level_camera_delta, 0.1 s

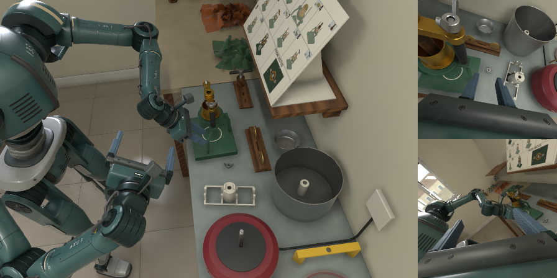R -176 561 426, 3 16 99, 90 43 -10, 110. L -68 796 633, 65 76 5, 13 -4 -99, 37. Base. Camera 965, -5 79 61, 100 6 0

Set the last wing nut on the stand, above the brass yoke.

R500500500 L524550484500495497500 B500500500
